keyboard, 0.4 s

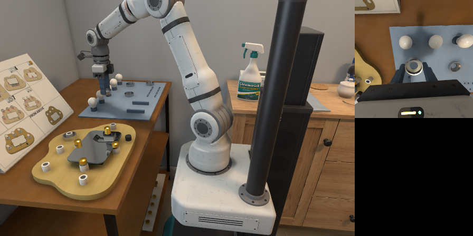R -320 376 1001, 0 100 0, 5 0 100, 47. Base. Camera 1261, 0 46 89, 100 0 0

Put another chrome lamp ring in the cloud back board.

> a20 s113 q3 x10
